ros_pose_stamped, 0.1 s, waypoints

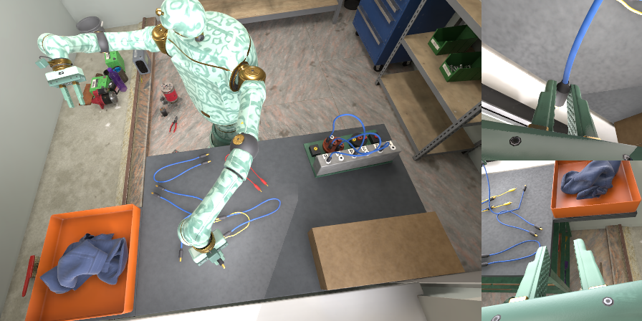R 540 -229 363, 47 64 -61, 81 -58 1, 30. L 636 519 154, 11 33 -94, -96 30 0, 14. Base. Camera 607 671 1028, -32 -33 -89, -61 79 -7
right_pose: {position: {x: 0.5404, y: -0.2294, z: 0.3626}, orientation: {x: -0.796, y: -0.411, z: -0.396, w: 0.199}}
right_gripper: {position: 0.0298}
left_pose: {position: {x: 0.6359, y: 0.5190, z: 0.1539}, orientation: {x: -0.584, y: 0.792, z: 0.104, w: 0.144}}
left_gripper: {position: 0.0144}
base: {forward: 0.0000, left: 0.0000, turn_left: 0.000}

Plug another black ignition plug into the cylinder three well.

right_pose: {position: {x: 0.5411, y: -0.2302, z: 0.3835}, orientation: {x: -0.798, y: -0.409, z: -0.394, w: 0.202}}
left_pose: {position: {x: 0.6361, y: 0.5196, z: 0.1745}, orientation: {x: -0.583, y: 0.793, z: 0.107, w: 0.139}}
left_gripper: {position: 0.0001}
